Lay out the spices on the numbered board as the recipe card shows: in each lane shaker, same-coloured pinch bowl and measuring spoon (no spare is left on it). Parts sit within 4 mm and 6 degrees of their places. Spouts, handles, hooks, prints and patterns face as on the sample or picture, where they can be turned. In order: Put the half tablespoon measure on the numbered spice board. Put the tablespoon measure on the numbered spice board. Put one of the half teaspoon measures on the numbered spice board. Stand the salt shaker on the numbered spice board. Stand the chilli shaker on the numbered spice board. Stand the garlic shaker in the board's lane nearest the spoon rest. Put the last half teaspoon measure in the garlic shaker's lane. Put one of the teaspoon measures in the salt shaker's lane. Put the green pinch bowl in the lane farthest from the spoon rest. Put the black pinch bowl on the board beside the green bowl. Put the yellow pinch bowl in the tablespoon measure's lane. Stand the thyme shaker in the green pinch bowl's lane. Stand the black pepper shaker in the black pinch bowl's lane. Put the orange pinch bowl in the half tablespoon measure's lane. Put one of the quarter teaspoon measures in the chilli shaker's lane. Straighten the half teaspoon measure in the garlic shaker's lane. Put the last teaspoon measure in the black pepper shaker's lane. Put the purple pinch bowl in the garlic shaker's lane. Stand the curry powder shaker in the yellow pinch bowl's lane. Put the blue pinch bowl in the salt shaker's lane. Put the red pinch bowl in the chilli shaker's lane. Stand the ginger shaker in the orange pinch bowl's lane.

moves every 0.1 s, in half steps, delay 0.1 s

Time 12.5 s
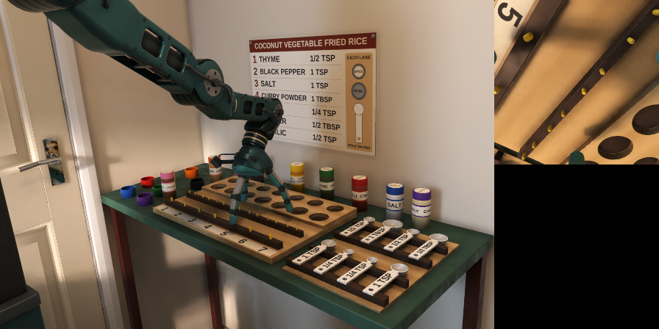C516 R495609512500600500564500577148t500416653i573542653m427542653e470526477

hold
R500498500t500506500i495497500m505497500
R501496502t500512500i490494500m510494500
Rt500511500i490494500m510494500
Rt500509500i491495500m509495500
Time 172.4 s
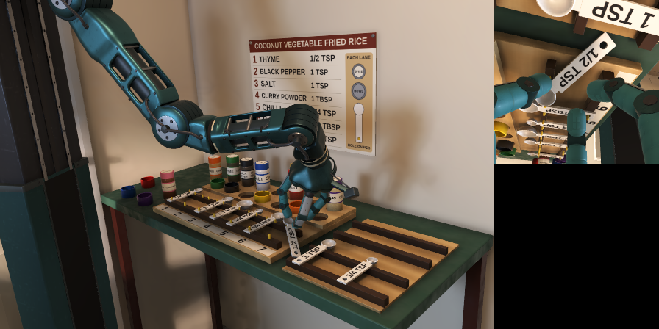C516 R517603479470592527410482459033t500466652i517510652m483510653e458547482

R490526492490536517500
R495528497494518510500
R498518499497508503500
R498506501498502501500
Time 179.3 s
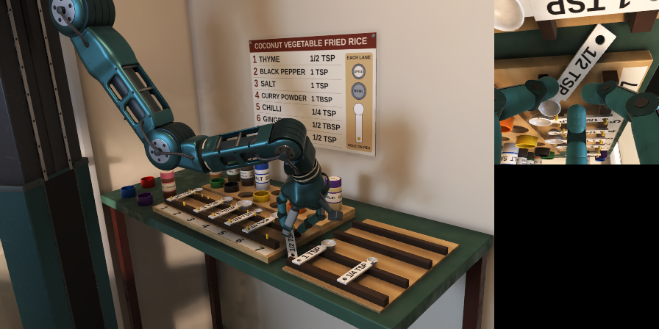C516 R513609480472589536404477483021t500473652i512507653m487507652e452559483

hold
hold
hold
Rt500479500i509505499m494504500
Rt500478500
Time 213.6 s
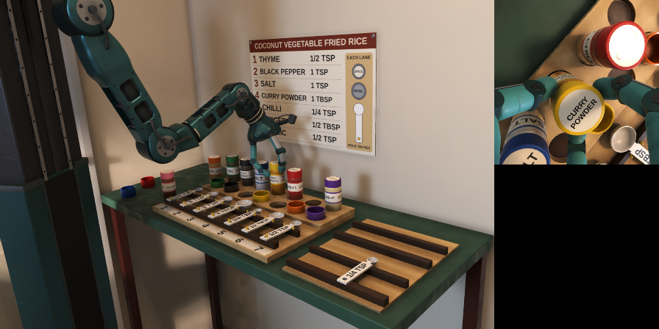C516 R512599558527592471444490418038t500471652i522513652m476514652e437566522

R500512500m516488492
R500510500m516488492
Ri485491493m516488492
R498502499m516488492
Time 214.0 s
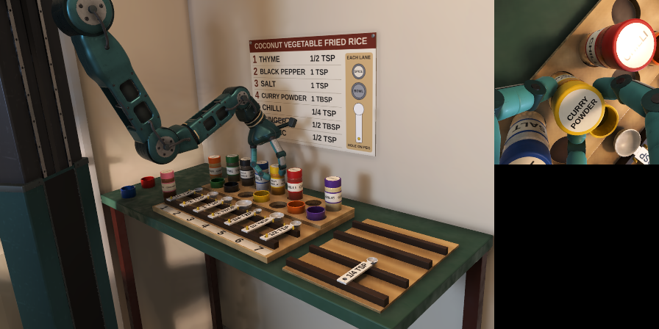C516 R512601558527592471444490418038t500472652i522513652m476514652e437566522

Rm516488492
Rm515488493
Rt500509497i490494496m510492495
Rt500502499i498499499m503498499
R500500500t500499500i501500500m499500500
Rt500499500i501501500m499501500
R500494500t500498500i501501500m498501500
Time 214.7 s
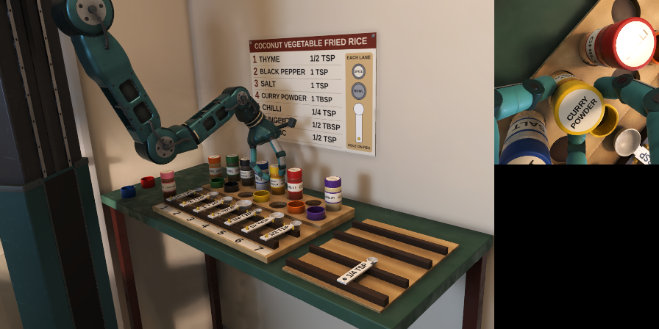C516 R512601558527592471444490418041t500470652i523514652m475515652e436566522

R500478500t500498500i502501500m498501500
R500462500502498499500t500493500i508504500m494503500
R494452502501496502500t500492500i509505500m493504500
R481452505499492504500t500494500
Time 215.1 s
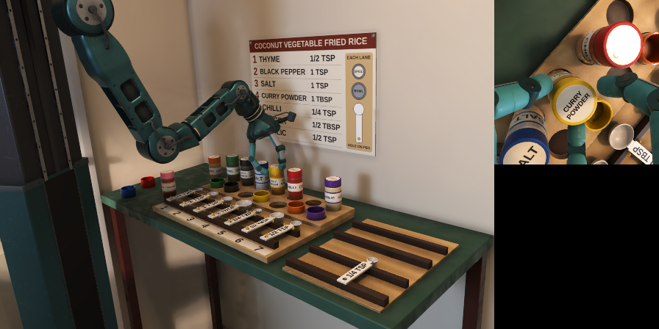C516 R511596558527592471444490417051t500465652i528516652m471517652e437566522

R458462513498482509500i504503500
R433476520497470513500
R408488528496458517500
R391496532495450520500
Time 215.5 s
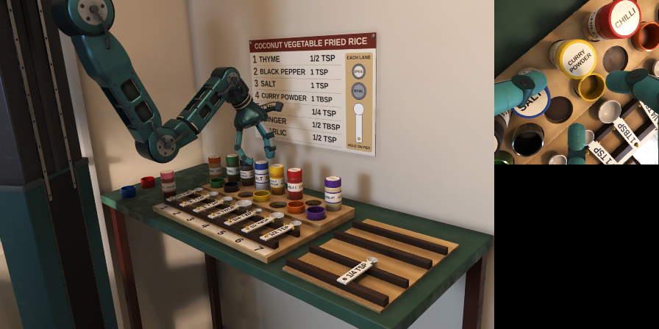C516 R500589561525593475460486409061t500461652i533519652m466519652e436566523

R381504535495446522500
R379508535496446524500
R377510536495444522500
R377512536497444521500
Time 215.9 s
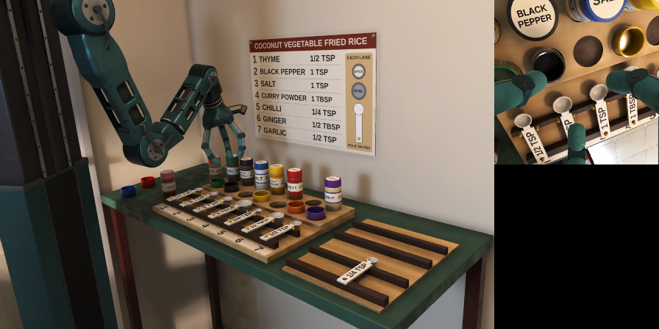C516 R474590569520596480503479402061t500461652i534519652m466519652e429568522

R377512536499444521500
R377514536501442520500
R377514536501442518500
R378516538502442516500
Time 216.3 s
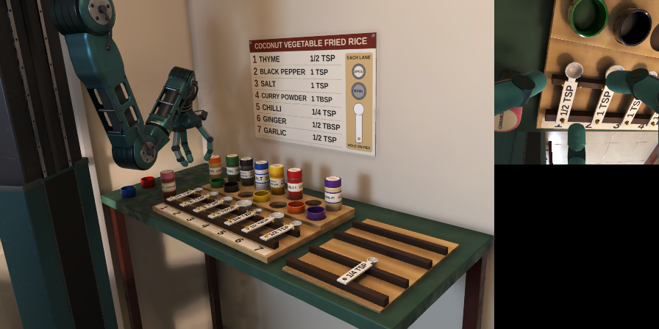C516 R447592577514598487546482413061t500461652i534519652m466519652e422570521

R378518538502440516500
R377522536502438516500
R380528537502436516500
R384534538504438515500
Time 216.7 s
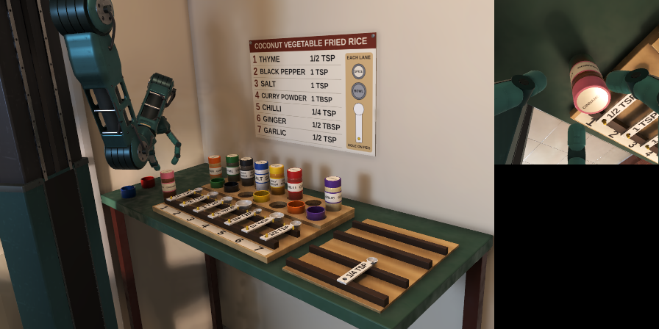C516 R421596585508599493582489443061t500461652i534519652m466519652e417570523

R390536537505440513500
R401540532507446511500
R422542526504458509500
R443542521504470507500
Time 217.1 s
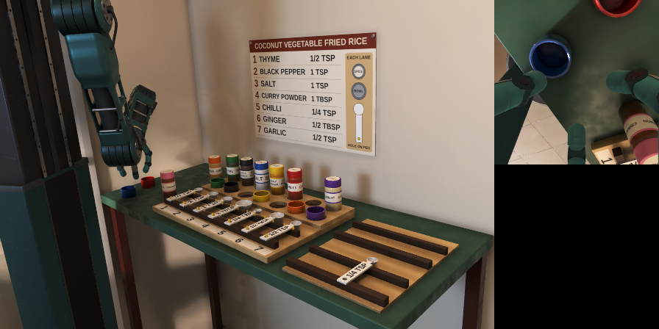C516 R398605592503600498598497482061t500461652i534519652m466519652e412569528

R468538512503482505500
R485532504503490503500
hold
R500504500
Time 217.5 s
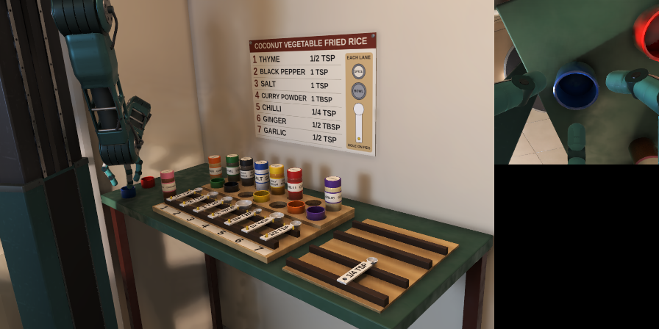C516 R392612595500600500600500495061t500461652i534519652m466519652e410568529

hold
hold
R501514498t500503500i497498500m503498500
R501526496t500504500i496498500m504498500
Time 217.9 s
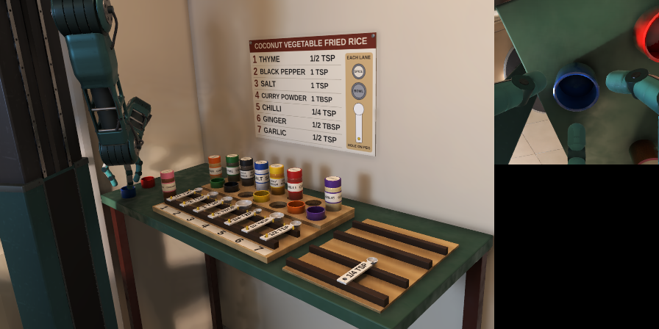C516 R392612595500600500600500495061t500461652i534519652m466519652e411568529

R501528496498500501500t500504500
R502522499t500504500i496498500m504498500
R500512500t500504500i496498500m504498500
Rt500504500i496498500
